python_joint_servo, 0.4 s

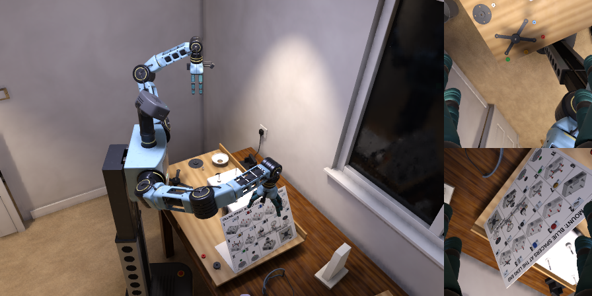R joints 115 37 -108 74 109 -94 -122, 557 -246 514, 0 1 -100, -92 40 1, 112, tips 19 -66 131, 19 66 131, -19 66 131, -19 -66 131. L joints 24 147 2 90 -33 115 -88, 272 377 776, 0 1 -100, 0 -100 -1, 112, tips 19 66 131, 19 -66 131, -19 -66 131, -19 66 131. Torso joints 892. Base. Camera 279 -1268 1607, 7 80 -60, 100 -6 3
right.servo_j([2.007, 0.654, -1.878, 1.294, 1.908, -1.633, -2.136])
right.gripper.move(0.112)
right.move_thumb(0.019, -0.066, 0.131)
right.move_index(0.019, 0.066, 0.131)
right.move_middle(-0.019, 0.066, 0.131)
right.move_ring(-0.019, -0.066, 0.131)
left.servo_j([0.425, 2.560, 0.037, 1.568, -0.567, 2.015, -1.538])
left.gripper.move(0.112)
left.move_thumb(0.019, 0.066, 0.131)
left.move_index(0.019, -0.066, 0.131)
left.move_middle(-0.019, -0.066, 0.131)
left.move_ring(-0.019, 0.066, 0.131)
torso.move(0.892)
base.move(0.000, 0.000, 0.000)

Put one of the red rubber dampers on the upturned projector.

right.servo_j([2.006, 0.670, -1.879, 1.296, 1.905, -1.631, -2.151])
left.servo_j([0.422, 2.576, 0.052, 1.575, -0.549, 2.013, -1.521])
base.move(-0.029, 0.080, 0.158)
